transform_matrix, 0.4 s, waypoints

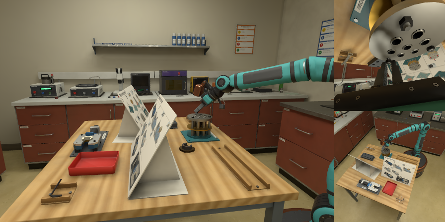R 509 -508 992, 53 -43 -73, 62 78 0, 12. Base. Camera 869 603 1262, -16 -96 -23, -99 16 0
matrix: -0.572 0.622 0.535 0.509 0.451 0.783 -0.428 -0.508 -0.685 -0.003 -0.728 0.992; gripper: 0.012
base: 0.000 0.000 0.000

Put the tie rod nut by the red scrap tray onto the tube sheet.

matrix: -0.572 0.622 0.535 0.509 0.452 0.783 -0.428 -0.507 -0.684 -0.003 -0.729 0.990; gripper: 0.022
